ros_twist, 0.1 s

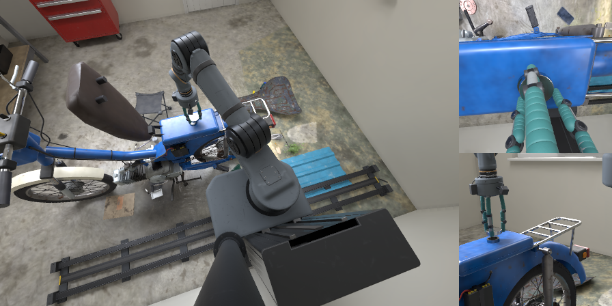R 608 186 41, 0 1 -100, 65 -76 0, 58. Camera -4 152 852, 38 -11 -92, -28 -96 0

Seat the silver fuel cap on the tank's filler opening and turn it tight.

twist: {linear: {x: -0.021, y: 0.044, z: -0.039}, angular: {x: 0.00, y: 0.00, z: 0.00}}
gripper: {position: 0.046}
